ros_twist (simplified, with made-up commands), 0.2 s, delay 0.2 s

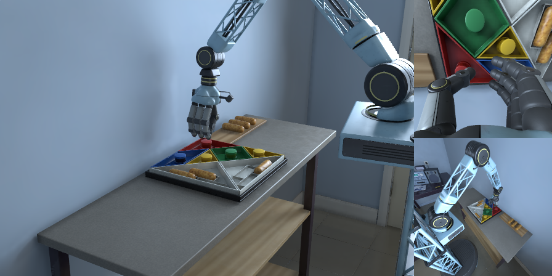R 702 -53 110, 2 13 -99, 16 98 13, 32, tips 0 -29 176, 30 26 178, 0 26 178, -30 27 178. Camera -6 1749 805, 34 -87 -35, -93 -36 0

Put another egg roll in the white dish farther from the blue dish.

twist: {linear: {x: -0.004, y: -0.274, z: -0.012}, angular: {x: -0.17, y: 0.03, z: 0.00}}
gripper: {position: 0.032}
thumb: {thumb_x: 0.000, thumb_y: 0.000, thumb_z: 0.000}
index: {index_x: 0.000, index_y: 0.000, index_z: 0.000}
middle: {middle_x: 0.000, middle_y: 0.000, middle_z: 0.000}
ring: {ring_x: 0.000, ring_y: 0.000, ring_z: 0.000}
